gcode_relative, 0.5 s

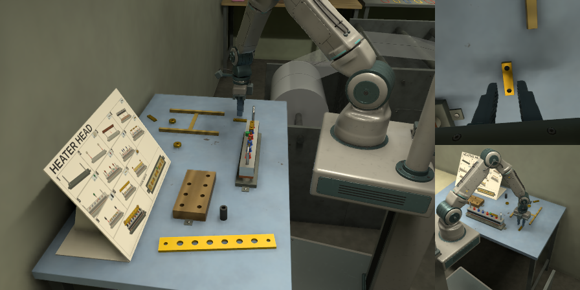R 484 -219 45, -1 0 -100, 14 -99 0, 25. Base. Camera 162 1023 702, 27 -80 -54, -95 -32 -1

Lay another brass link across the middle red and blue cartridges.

G91 G1 X0.6 Y-0.4 Z-10.6 A-0.2 B-0.1 C0.3 S24.7
